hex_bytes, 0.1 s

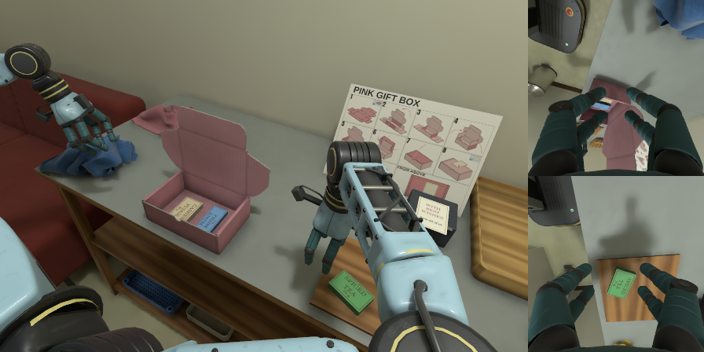R 151 487 373, -1 100 0, 53 0 85, 63, tips 19 -40 131, 19 40 131, -19 40 131, -19 -40 131. L -390 428 632, 43 90 -2, 4 0 100, 26, tips 19 21 131, 19 -21 131, -19 -21 131, -19 21 131. Base. Camera 614, 3 63 78, 100 -5 0

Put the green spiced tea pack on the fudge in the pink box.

73783D8828088008E86E3800800800800800800800800800800800800800800800800800800C47800800800800800800800800800800800800800800800
